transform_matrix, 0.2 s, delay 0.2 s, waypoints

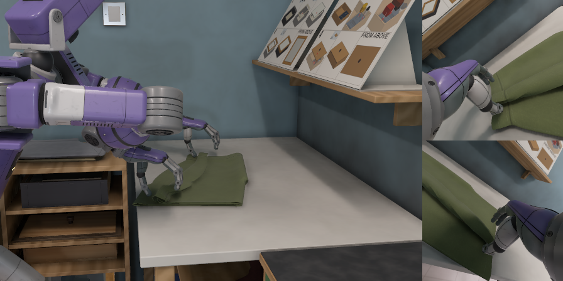R 389 77 41, 28 -1 -96, 96 -5 28, 63, tips 15 8 124, 21 86 125, 4 86 125, -12 85 122. L 527 488 41, 36 -2 -93, -93 5 -36, 63, tips 15 -8 124, 21 -85 126, 4 -86 125, -12 -86 122. Base. Camera 411 -1225 463, 8 97 -22, 100 -8 1
right matrix: 0.056 0.957 0.284 0.389 0.998 -0.054 -0.014 0.077 0.002 0.284 -0.959 0.041; gripper: 0.063; thumb: 0.015 0.008 0.124; index: 0.021 0.086 0.125; middle: 0.004 0.086 0.125; ring: -0.012 0.085 0.122
left matrix: -0.056 -0.930 0.363 0.527 -0.998 0.052 -0.020 0.488 0.000 -0.363 -0.932 0.041; gripper: 0.063; thumb: 0.015 -0.008 0.124; index: 0.021 -0.085 0.126; middle: 0.004 -0.086 0.125; ring: -0.012 -0.086 0.122
base: 0.000 0.000 0.000

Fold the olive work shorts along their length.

right matrix: 0.056 0.966 0.251 0.382 0.998 -0.055 -0.011 0.077 0.003 0.252 -0.968 0.041; thumb: 0.015 0.007 0.124; ring: -0.012 0.086 0.122
left matrix: -0.057 -0.947 0.316 0.521 -0.998 0.055 -0.015 0.488 -0.003 -0.317 -0.949 0.042; thumb: 0.015 -0.007 0.124; index: 0.021 -0.086 0.126
